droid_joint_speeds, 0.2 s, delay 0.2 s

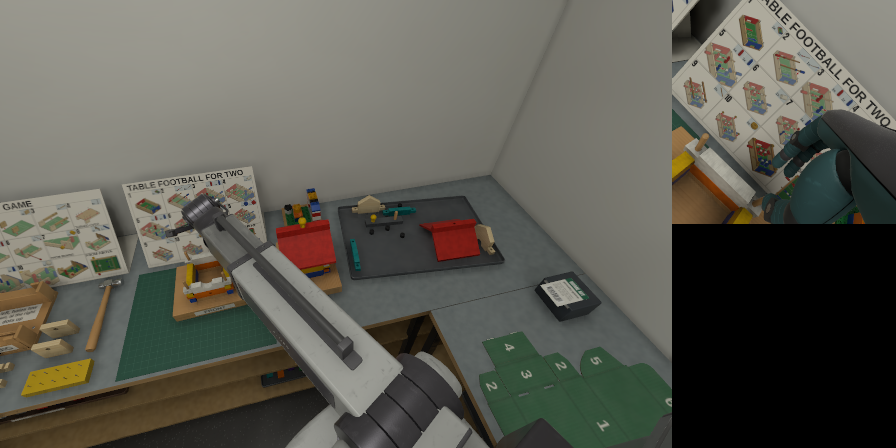R joints -7 87 114 -14 -51 24, 753 67 197, 1 0 -100, 98 -19 1, 26, tips 15 27 122, 24 68 123, 6 68 123, -9 32 79, -18 32 71. Torso joints 713. Base. Head -36 46. Camera 19 125 912, 56 -40 -72, -58 -81 0

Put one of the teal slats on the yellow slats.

[0.51, 0.05, -0.049, 0.83, -0.10, -1.33, 0.71, 0.000, 0.000, 0.000, 0.000, 0.000, 0.000, 0.000, 0.000, 0.000, 0.000, 0.000, 0.000, 0.000, 0.000, 0.000, 0.000, 0.000, 0.000, 0.00, 0.00, 0.00]
